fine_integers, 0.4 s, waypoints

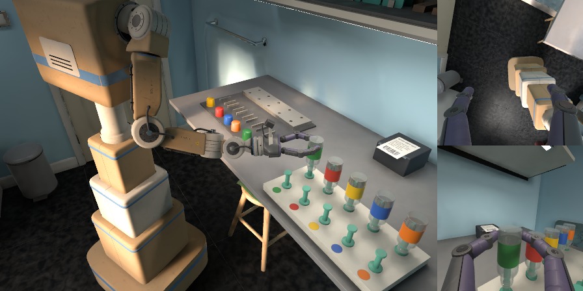R 181 -738 155, 50 -86 11, -87 -50 2, 35, tips 0 -27 146, 0 25 147. L 272 214 200, 0 0 -100, 0 -100 0, 126, tips 0 75 146, 0 -74 147. Base. Camera -564 -978 671, 64 51 -57, 60 -80 -4
18142,-73764,15486,14835,-8335,16425,3544,0,-2671,14583,0,2533,14654,27187,21441,20003,31410,7,-39,12610,0,7456,14602,0,-7401,14657,0,0,0

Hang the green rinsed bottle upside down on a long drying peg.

18206,-73766,12757,14858,-8348,16395,2075,0,-1542,14193,0,917,14188,27168,21443,20007,31414,6,-36,12610,0,7456,14602,0,-7401,14657,5,2,2
